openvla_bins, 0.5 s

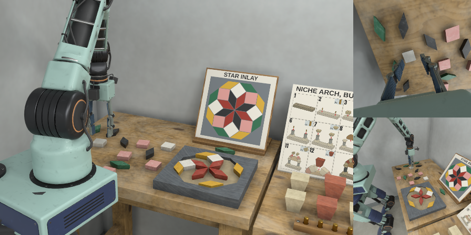R -270 44 1453, -2 93 36, 97 11 -23, 55. Base. Camera 652, 2 -93 -37

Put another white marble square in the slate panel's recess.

123 130 133 128 120 125 102 128 128 128
